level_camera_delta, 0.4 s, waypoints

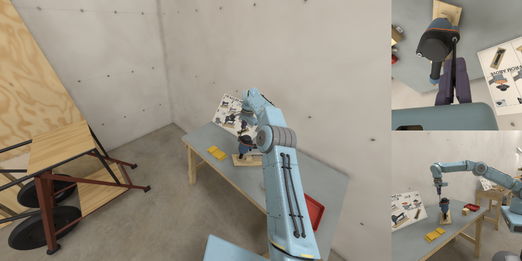R 296 490 648, 0 100 -1, -46 1 89, 4. Camera 1582, 0 63 78, 100 0 0

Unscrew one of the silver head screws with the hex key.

R503500496500595500496
